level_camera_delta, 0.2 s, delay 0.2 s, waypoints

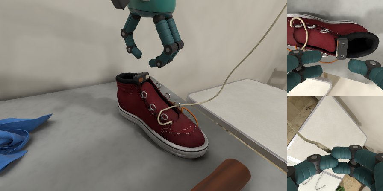R 343 -112 336, 15 86 48, 33 -50 80, 0, tips 0 -5 129, 12 3 130, -12 3 130. L 6 76 282, -4 98 18, -75 -15 64, 34, tips 0 26 130, 12 -25 130, -12 -25 131. Base. Head -12 30. Camera 1062, 0 50 86, 100 0 0

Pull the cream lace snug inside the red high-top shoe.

R501499500500500500500t500502498i500498499m500498499 L495499505501500499499t500500500i500500500m500500500 B500500500
